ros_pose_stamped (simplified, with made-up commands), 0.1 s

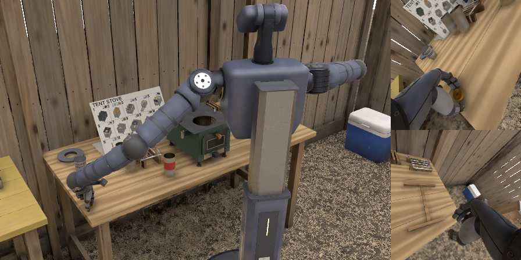R 564 -321 979, 1 1 -100, 86 -50 0, 28, tips 15 25 124, 21 68 125, 4 69 125, -13 69 122, -28 71 109. L 136 694 736, 0 0 -100, -100 7 0, 40, tips 15 -19 125, 24 -74 125, 6 -74 125, -10 -40 66, -21 -39 59. Base. Camera -1336 480 1836, 88 -15 -46, -16 -99 1
right_pose: {position: {x: 0.5641, y: -0.3212, z: 0.9790}, orientation: {x: -0.867, y: -0.499, z: -0.005, w: 0.001}}
right_gripper: {position: 0.0281}
right_thumb: {thumb_x: 0.0147, thumb_y: 0.0254, thumb_z: 0.1241}
right_index: {index_x: 0.0208, index_y: 0.0685, index_z: 0.1250}
right_middle: {middle_x: 0.0042, middle_y: 0.0685, middle_z: 0.1250}
right_ring: {ring_x: -0.0127, ring_y: 0.0689, ring_z: 0.1219}
right_little: {little_x: -0.0276, little_y: 0.0710, little_z: 0.1093}
left_pose: {position: {x: 0.1357, y: 0.6938, z: 0.7361}, orientation: {x: 0.683, y: -0.730, z: -0.001, w: 0.001}}
left_gripper: {position: 0.0397}
left_thumb: {thumb_x: 0.0149, thumb_y: -0.0195, thumb_z: 0.1245}
left_index: {index_x: 0.0238, index_y: -0.0744, index_z: 0.1255}
left_middle: {middle_x: 0.0065, middle_y: -0.0739, middle_z: 0.1253}
left_ring: {ring_x: -0.0095, ring_y: -0.0400, ring_z: 0.0660}
left_little: {little_x: -0.0214, little_y: -0.0394, little_z: 0.0592}
base: {forward: 0.0000, left: 0.0000, turn_left: 0.000}

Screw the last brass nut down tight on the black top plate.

right_pose: {position: {x: 0.5642, y: -0.3210, z: 0.9790}, orientation: {x: -0.867, y: -0.499, z: -0.005, w: 0.001}}
right_gripper: {position: 0.0279}
right_thumb: {thumb_x: 0.0149, thumb_y: 0.0253, thumb_z: 0.1241}
right_index: {index_x: 0.0208, index_y: 0.0685, index_z: 0.1249}
right_middle: {middle_x: 0.0042, middle_y: 0.0684, middle_z: 0.1257}
right_ring: {ring_x: -0.0128, ring_y: 0.0695, ring_z: 0.1214}
right_little: {little_x: -0.0276, little_y: 0.0711, little_z: 0.1096}
left_pose: {position: {x: 0.1359, y: 0.6940, z: 0.7362}, orientation: {x: 0.683, y: -0.730, z: -0.001, w: 0.001}}
left_gripper: {position: 0.0278}
left_thumb: {thumb_x: 0.0149, thumb_y: -0.0280, thumb_z: 0.1245}
left_index: {index_x: 0.0238, index_y: -0.0659, index_z: 0.1255}
left_middle: {middle_x: 0.0065, middle_y: -0.0659, middle_z: 0.1253}
left_ring: {ring_x: -0.0096, ring_y: -0.0399, ring_z: 0.0660}
left_little: {little_x: -0.0209, little_y: -0.0394, little_z: 0.0585}
